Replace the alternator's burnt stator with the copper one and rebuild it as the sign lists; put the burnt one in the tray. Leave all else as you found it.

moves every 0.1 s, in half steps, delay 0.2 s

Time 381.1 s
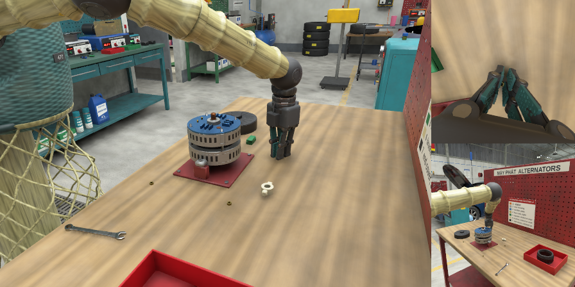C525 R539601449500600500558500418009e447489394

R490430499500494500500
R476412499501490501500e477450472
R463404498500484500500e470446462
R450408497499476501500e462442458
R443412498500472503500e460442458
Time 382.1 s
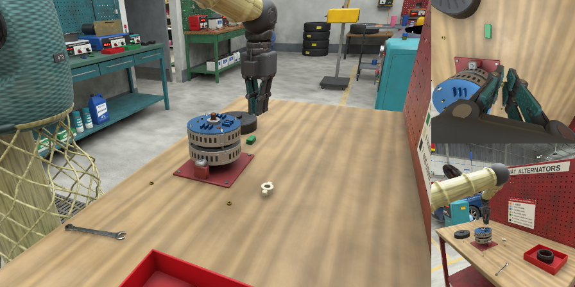C525 R520564447501600500581499441009e432466379

R455492498500478503500
R473506499501488501500
R489508500501494501500
hold
hold
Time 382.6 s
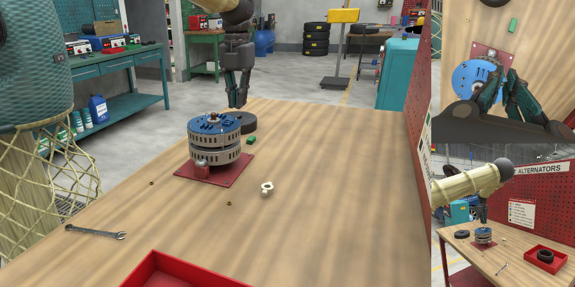C525 R507560446500600500591500459009e424462370

hold
R501500501
hold
hold
hold
hold
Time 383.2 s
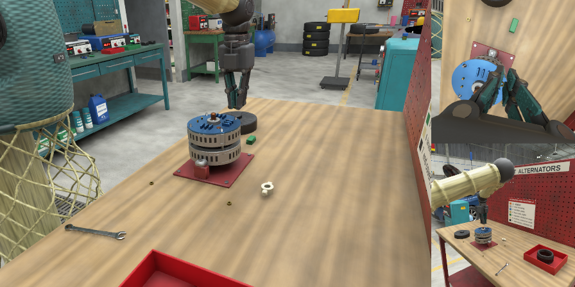C525 R507560446500600500591500459009e424462370

R500516500
R500532500
R500532500
R500522500
R497514500
R499512501
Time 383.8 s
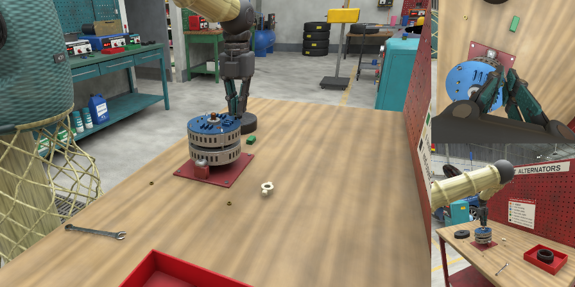C525 R507566446500600500591500459009e425464370

hold
hold
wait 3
R504504499500542500500e501498501
R507502496500584500500
R507502493500602500500e502480513
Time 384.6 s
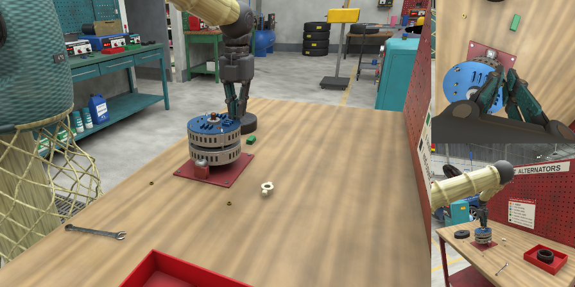C525 R507567446500600500590500456009e426464371

R507502493499606499500e500478514
R504502490499608499500e500476514
R503502489499610499500e499472516
R500502489499610499500e497470517
R498502490499608499500e496468518
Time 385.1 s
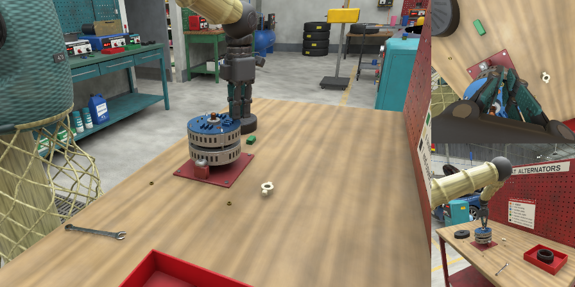C525 R509567444500600500525500403009e426459374

R496502490500606500500e498466520
R494502492500604500500e496466521
R496502493497584500500e498472520
R497502497497542500500e500486511
hold
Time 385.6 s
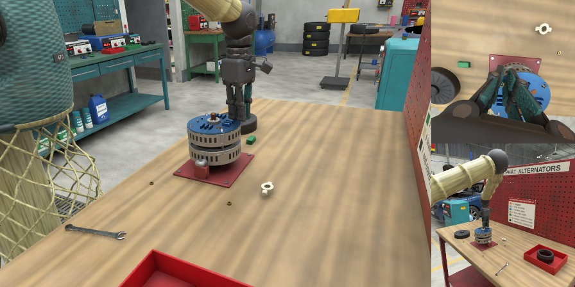C525 R508567441500600501425500433009e424449379

hold
hold
R503502503500456500510
R507504507500414500508e505530483
R506504508500396500500e505538480
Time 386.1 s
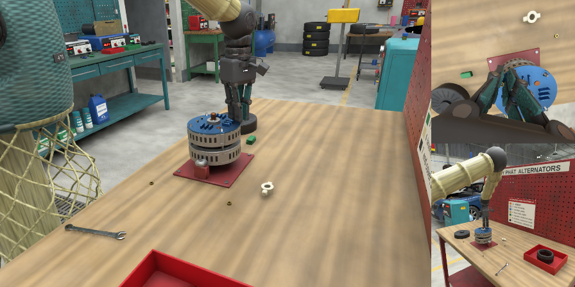C525 R507567441500600500421500439009e425450379

R504500510500392500500e504534482
R502498513500390500500e504534482
R500498514500392500500e504530484
R497502511500392500500e503528486
R496500510500390500500e501524487
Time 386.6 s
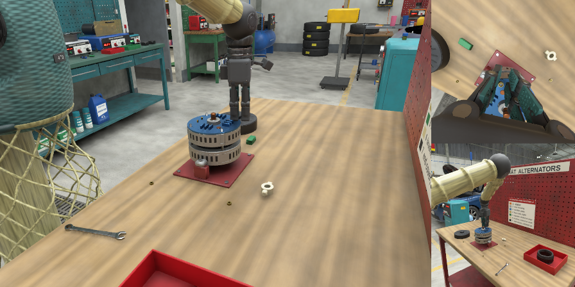C525 R509568444500600500506500400017e426459374

R493500510500392500500e500526486
R492498509500396500500e498524484
R493500507500418500500e500518489
R497500503500458500500e500508494
R500500500500508500489
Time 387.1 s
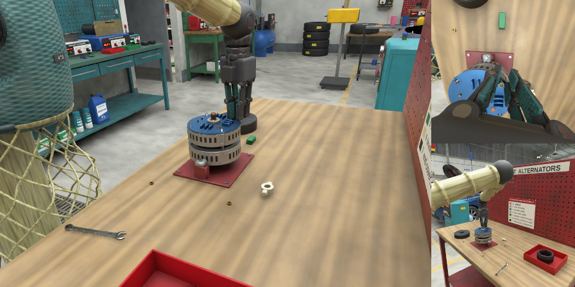C525 R507568446500600500586500450017e426465370

R504500499500558500500e502492507
R507498496500590500500
R507498493500604500500e500476514
R506498491499608499500e500474514
R504498490499610499500e499472516
